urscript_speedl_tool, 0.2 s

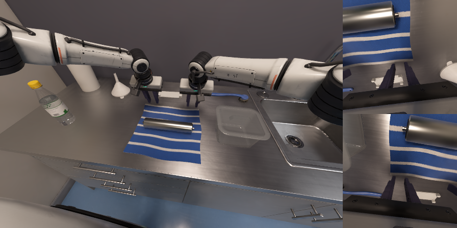R 108 395 471, 6 93 37, -99 0 15, 32. L -97 397 502, 6 93 36, -99 1 13, 32. Base. Camera 1350, 0 71 71, 100 0 0

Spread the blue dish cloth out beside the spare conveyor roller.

speedl(in_tool([0.000, 0.000, 0.008, 0.00, 0.00, 0.00]), a=5) # right
rq_move(192) # right
speedl(in_tool([-0.005, 0.001, 0.011, 0.00, -0.04, 0.06]), a=5) # left
rq_move(191) # left
set_base([0.000, 0.000, 0.00])
